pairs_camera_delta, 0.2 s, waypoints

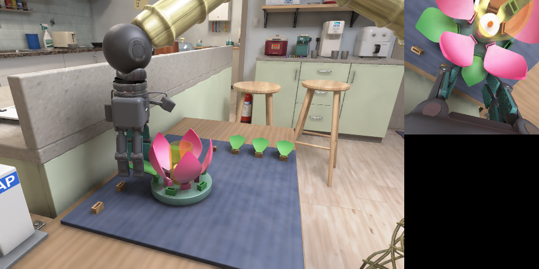R -144 58 539, -4 93 36, 0 36 -93, 58. Base. Camera 331, 1 -93 -37

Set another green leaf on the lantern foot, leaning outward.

position x=+1 y=-36 z=-13 rotation rx=+0.0 ry=+2.8 rz=+1.1 | base forward=+0 left=+0 turn_left=+0.0
